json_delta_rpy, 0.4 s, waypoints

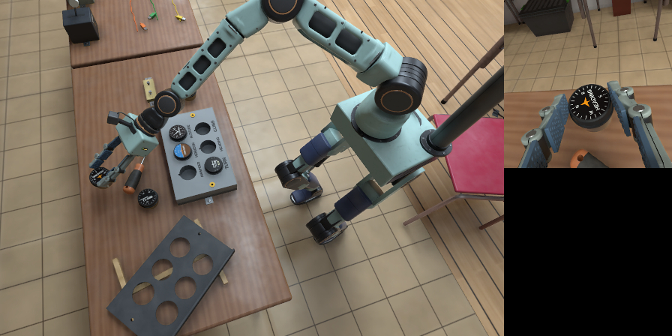R 792 -209 109, 83 7 -55, 9 -100 0, 52. Base. Camera 630 289 874, -25 -39 -89, -89 45 6

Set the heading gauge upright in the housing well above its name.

{"arm": {"position": {"x": -63.9, "y": 3.2, "z": 19.3}, "rotation": {"roll": 0.0, "pitch": 0.3, "yaw": -26.0}, "grip": 0.31}}
